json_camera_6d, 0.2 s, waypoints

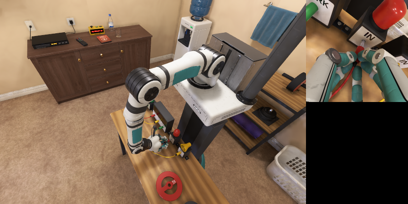R 75 265 961, 68 13 73, 29 86 -42, 14, tips 0 -14 147, 14 -5 147, 9 12 147, -9 14 147, -15 -5 147. Base. Camera 931, 6 -68 -73
{"arm": {"position": [0.075, 0.265, 0.961], "rotation": [0.677, -0.495, -0.544, 0.291, 0.860, -0.420], "gripper": 0.014, "thumb": [0.000, -0.014, 0.147], "index": [0.014, -0.005, 0.147], "middle": [0.009, 0.012, 0.147], "ring": [-0.009, 0.014, 0.147], "little": [-0.015, -0.005, 0.147]}, "base": [0.000, 0.000, 0.000]}

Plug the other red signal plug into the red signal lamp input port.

{"arm": {"position": [0.077, 0.266, 0.961], "rotation": [0.678, -0.489, -0.548, 0.277, 0.861, -0.425], "gripper": 0.000, "thumb": [0.000, 0.000, 0.140], "index": [-0.005, 0.002, 0.136], "middle": [-0.003, -0.005, 0.136], "ring": [0.002, -0.003, 0.136], "little": [0.005, 0.002, 0.135]}, "base": [0.000, 0.000, 0.000]}
